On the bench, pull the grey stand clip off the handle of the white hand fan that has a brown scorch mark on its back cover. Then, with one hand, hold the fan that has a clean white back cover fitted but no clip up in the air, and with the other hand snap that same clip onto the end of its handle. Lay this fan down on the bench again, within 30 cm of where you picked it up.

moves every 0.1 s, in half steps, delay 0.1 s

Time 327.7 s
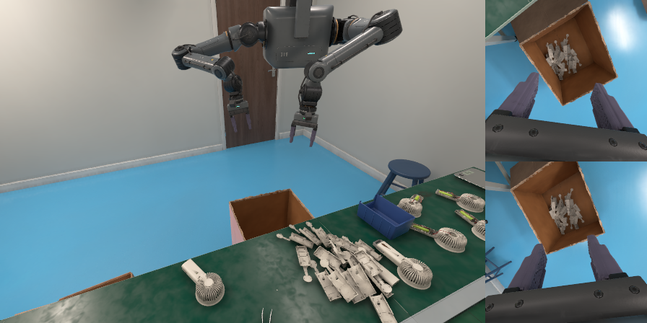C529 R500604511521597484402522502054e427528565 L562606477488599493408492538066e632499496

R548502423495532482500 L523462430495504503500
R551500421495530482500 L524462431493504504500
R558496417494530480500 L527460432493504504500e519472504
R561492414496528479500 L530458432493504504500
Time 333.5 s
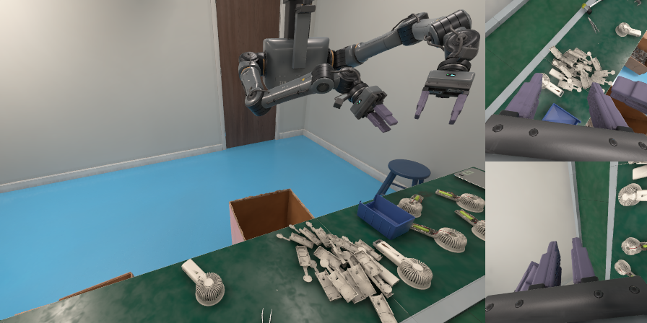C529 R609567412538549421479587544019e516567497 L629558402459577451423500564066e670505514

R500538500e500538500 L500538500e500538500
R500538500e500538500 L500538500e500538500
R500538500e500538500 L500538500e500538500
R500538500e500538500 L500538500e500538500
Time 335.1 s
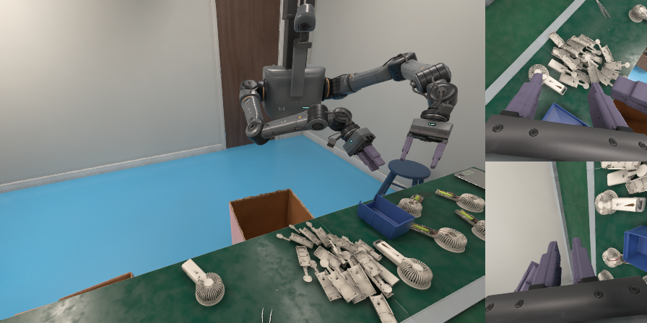C529 R609602412538548421479587544019e516602497 L629592402459577451423500564066e670539514

R500540500e500540500 L500542500e500540500
R500542500e500540500 L500542500e500540500
R500540500e500540500 L500540500e500540500
R500540500e500540500 L500540500e500540500
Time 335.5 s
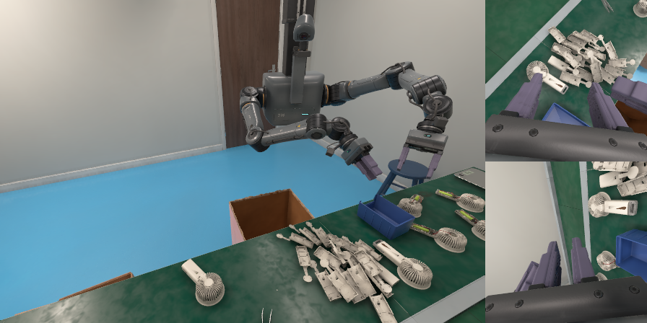C529 R608611412538548421479587544019e516611497 L629602402459577451423500564066e670548514

R500538500e500540500 L500538500e500540500
R500540500e500540500 L500540500e500540500
R500538500e500540500 L500538500e500540500
R500540500e500540500 L500540500e500540500
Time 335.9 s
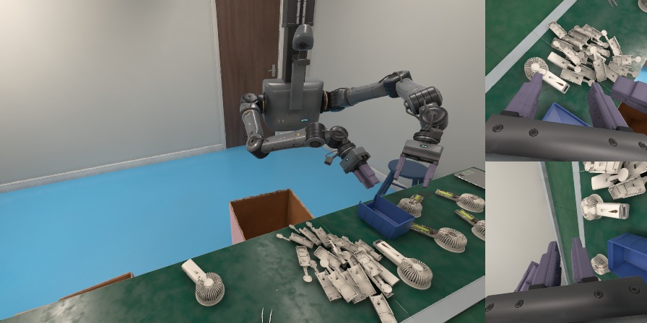C529 R608619412538548421479587544019e516620497 L629610402459577451423500564066e670557514

R500538500e500538500 L500538500e500538500
R500534500e502536499 L500534500e500536500
R500528500e503534498 L500528500e498534501
R500522500e503528498 L500522500e498526501
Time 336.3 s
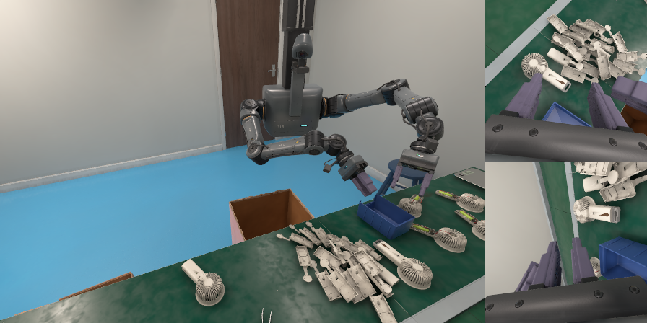C529 R608627412538548421479587544019e516628497 L629618402459577451423500564066e670565514

R500514500e502518499 L500514500e498516501
R500508500 L500508500
hold
hold
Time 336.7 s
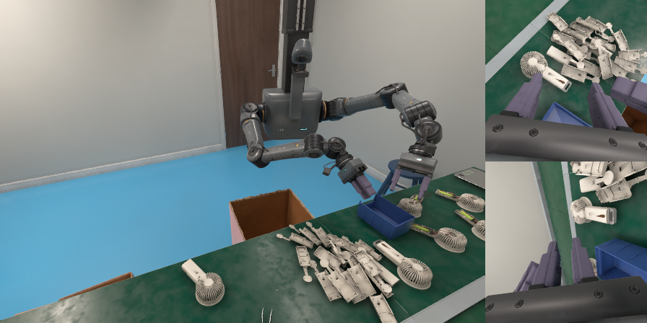C529 R608629412538548421479587544019e516630497 L629620402459577451423500564066e670567514

hold
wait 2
R500508500e502508499 L500508500e500508500
R500520500e502520499 L500520500e500522500
R500534500e502534499 L500534500e500536500
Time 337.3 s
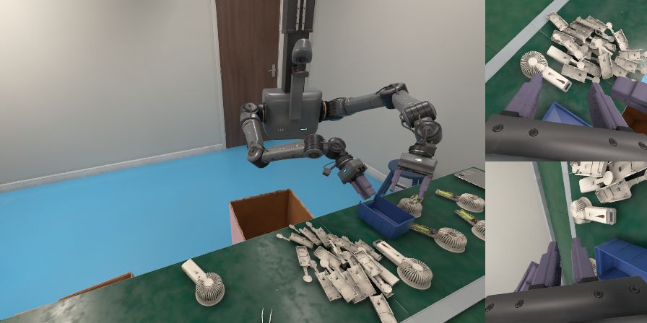C529 R608630412538549421479587544019e516632497 L629621402459577451423500564066e670569514

R500546500e500544500 L500546500e502544499
R500556500e497548502 L500556500e503548498
R500550500e497542502 L500550500e503544501
R500540500e500538500 L498540501e501538502
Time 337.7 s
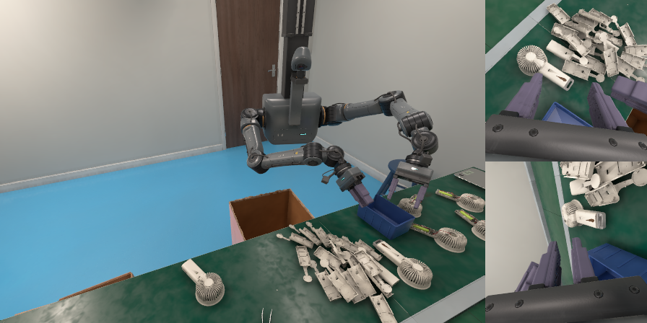C529 R608641412538549421479587544019e516642497 L629632402459577451423500564066e670579514

R500536500e502538499 L500536500e500538500
R500538500e500540500 L502538499e500540500
R500540500e500540500 L500540500e500540500
R500540500e502540499 L500538500e500540500
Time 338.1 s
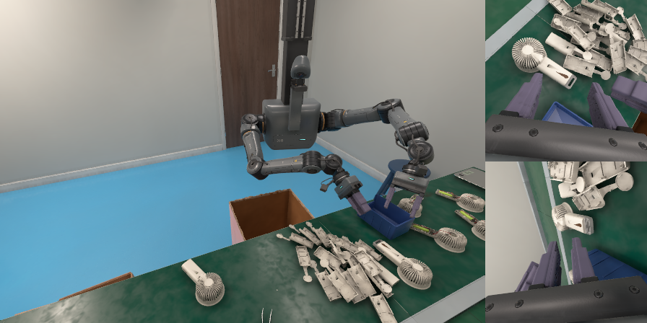C529 R608650412538548421479587544019e516651497 L629640402459577451423500564066e670588514

R500540500e502540499 L500538500e500540500
R500532500e503538501 L499534498e498538501
R500522500e504530499 L500522500e497528502
L500508500
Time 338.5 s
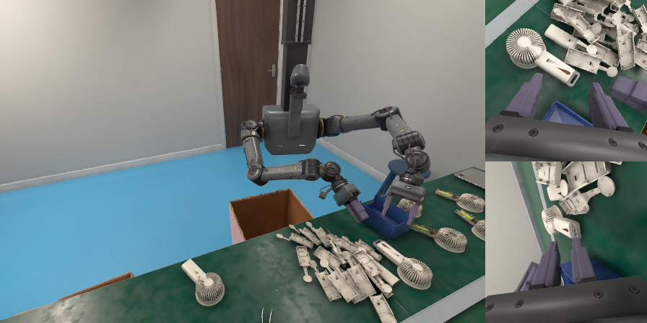C529 R608657412538548421480587544019e516659497 L629648402459577451423500564066e670596514

hold
hold
hold
hold
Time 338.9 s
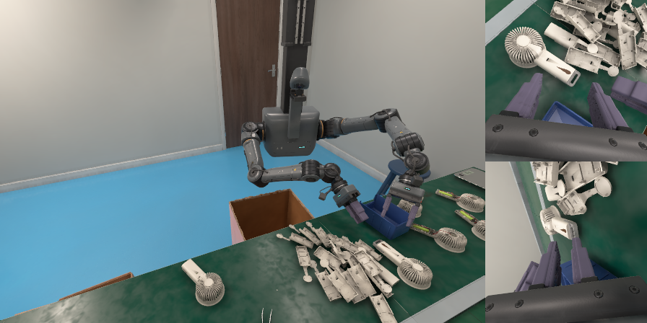C529 R609658412538548421479587544019e516659497 L629649402459577451423500564066e669596514

R506514491 L491516489500500500460
R516526480 L481532479500500500460
R521532474 L475538473500500500460
R520534472 L475540469
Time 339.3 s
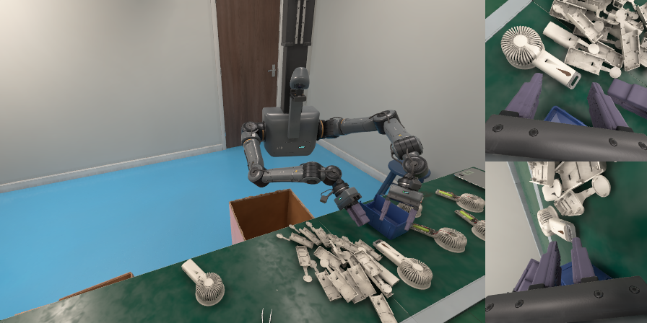C529 R611661410538549421479587544019e518658497 L627653399459577451423500564058e666599510

R520536472500502500500 L476542470500500500460
R521534474 L477540472498500501464
R517528479 L480534477
R513520484 L485526481
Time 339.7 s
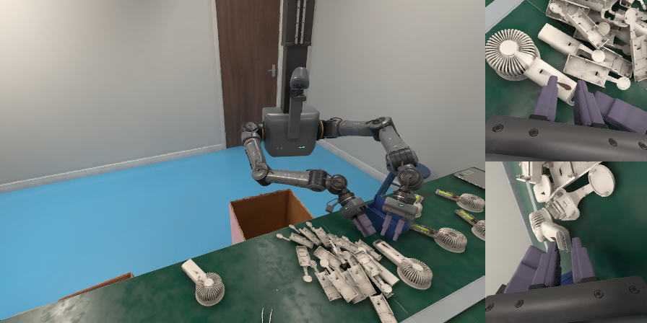C529 R615669403537549421480587544019e523656497 L621662393459577451423500564025e659606505

R506512491 L491514489
hold
hold
hold
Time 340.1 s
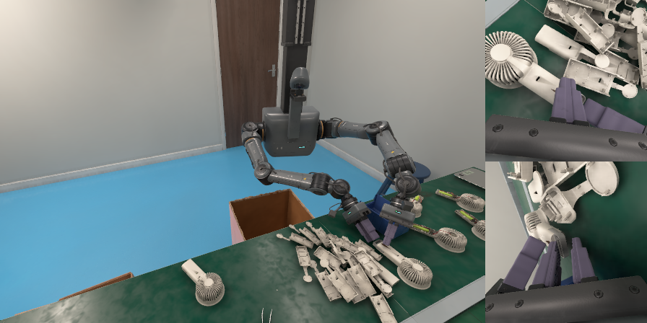C529 R616671402537549421480587544019e525656497 L620665391458576450423500564000e657607504

hold
hold
hold
R500502500
R500504500
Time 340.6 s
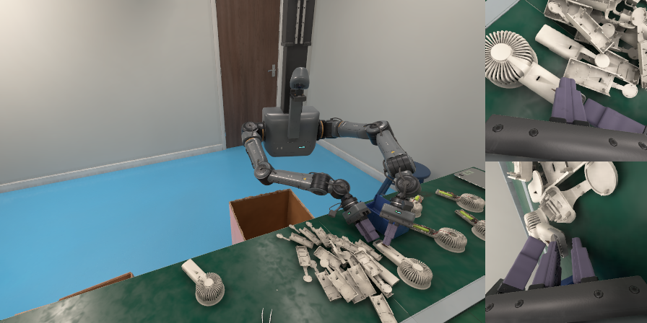C529 R616671402537549421480587544019e525656497 L620664391458576450423500564000e657607504

R500506500
R500506500
R500508500
R500500500
hold
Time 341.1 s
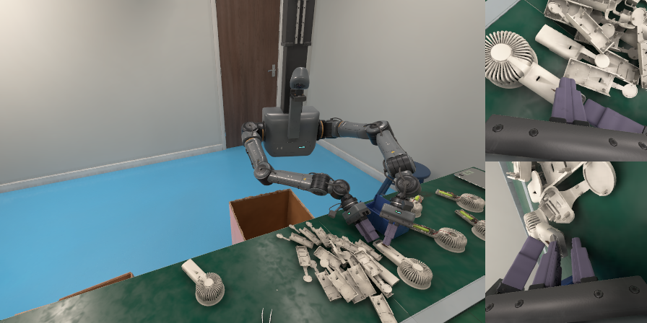C529 R616671402537548421480588544019e524656497 L620664391459576450423500564000e657607504

hold
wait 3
R501500502
R502498499
R504498492
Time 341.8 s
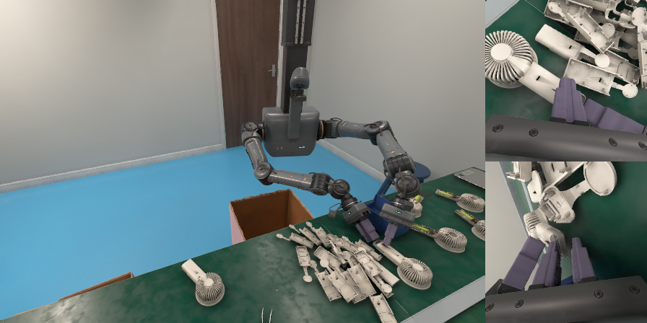C529 R617671402537549421480587544019e525656497 L620665391459576450423500564000e657607504

R507498486
R510498482
R508498483
R507500488 L500502500
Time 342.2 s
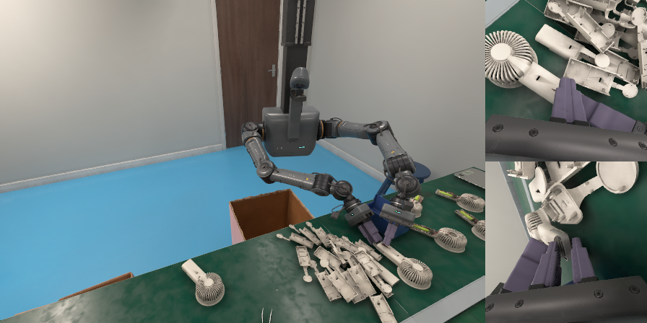C529 R619671398537549421480587544019e529653497 L620664391459576450423500564000e657607504

R502502492 L500504500
L500506500
L500508500
L500508500
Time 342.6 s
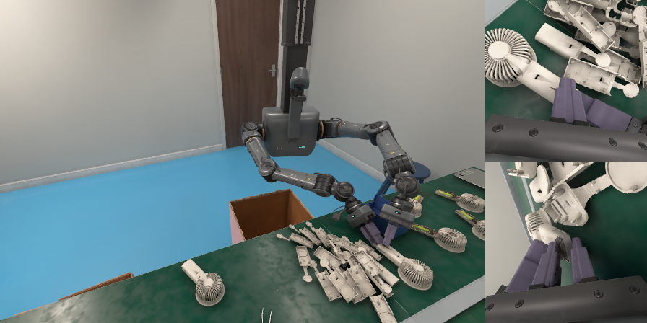C529 R619671397537549421480587544020e530652497 L620666391459576450423500564000e657608503

L500506500
hold
hold
hold
R503492498 L500510500
